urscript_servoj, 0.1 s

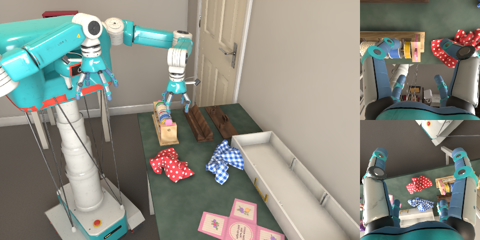R joints 93 24 -56 101 97 -106 6, 355 -3 334, 0 0 -100, 0 100 0, 126, tips 0 -73 123, 72 0 123, 0 72 123, -72 0 123. L joints 59 63 -52 107 -96 95 67, 441 291 191, -1 -1 -100, 97 23 -1, 89, tips 0 52 123, 51 0 123, 0 -51 123, -52 0 123. Torso joints 480. Base. Camera 1126 -378 739, -59 60 -54, 70 71 2
servoj([1.6190, 0.4239, -0.9830, 1.7576, 1.6966, -1.8453, 0.1102]) # right
rq_move(0) # right
set_thumb([0.000, -0.073, 0.123]) # right
set_index([0.072, 0.000, 0.123]) # right
set_middle([0.000, 0.072, 0.123]) # right
set_ring([-0.072, 0.000, 0.123]) # right
servoj([1.0212, 1.0929, -0.9008, 1.8740, -1.6832, 1.6630, 1.1766]) # left
rq_move(74) # left
set_thumb([0.000, 0.052, 0.123]) # left
set_index([0.051, 0.000, 0.123]) # left
set_middle([0.000, -0.051, 0.123]) # left
set_ring([-0.052, 0.000, 0.123]) # left
set_torso([0.480])
set_base([0.000, 0.000, 0.0000])

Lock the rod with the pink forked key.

servoj([1.0482, 1.1005, -0.8880, 1.8435, -1.6579, 1.6873, 1.1496]) # left
rq_move(73) # left
set_thumb([0.000, 0.051, 0.123]) # left
set_index([0.052, 0.000, 0.123]) # left
set_middle([0.000, -0.052, 0.123]) # left
set_base([0.000, 0.000, -0.0003])
